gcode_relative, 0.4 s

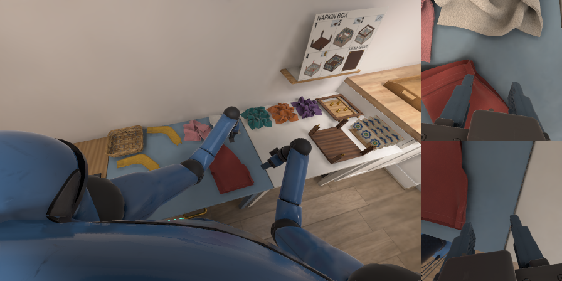R 507 -177 886, 5 29 -95, 79 -59 -14, 50. L 638 59 887, 20 2 -98, 11 -99 0, 50. Base. Camera 98 19 1617, 54 15 -83, 27 -96 0

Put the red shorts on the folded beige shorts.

T1 G91 G1 X-0.3 Y-0.4 Z0.8
T2 G91 G1 X-0.4 Y0.5 Z0.1
M100 (base) 6.2 -4.4 7.7
